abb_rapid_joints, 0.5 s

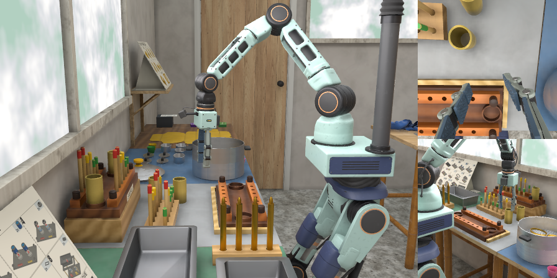R joints 44 36 47 113 -37 45 8, 484 -51 141, 4 0 -100, 27 -96 1, 62. Torso joints 386. Base. Camera 490 1442 541, -2 -98 -21, -100 2 0
MoveAbsJ [44.1,35.7,47.0,112.8,-36.6,44.8,8.1], vmax, fine, tool0;
g_MoveTo 61.9;
Set_torso [386.3];
Set_base [0.0,0.0,0.0];

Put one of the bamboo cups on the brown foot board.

MoveAbsJ [30.8,48.9,44.7,85.0,-37.1,60.7,6.4], vmax, fine, tool0;
g_MoveTo 70.4;
Set_base [-0.1,0.0,0.0];
